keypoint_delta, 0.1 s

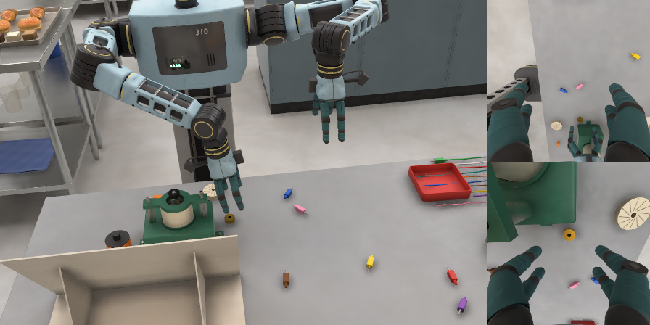R -78 796 1004, 17 99 1, -6 0 100, 76, tips 19 -46 131, 19 46 131, -19 45 132, -19 -46 132. L 169 649 1085, 0 100 0, 8 0 -100, 112, tips 19 66 131, 19 -66 131, -19 -66 131, -19 66 131. Base. Camera 885, -3 57 82, 100 6 0

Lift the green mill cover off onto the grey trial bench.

R483436490493502496492501505t500500500i500501500m500500500r500500500 L500500500500500500500500500 B500500500
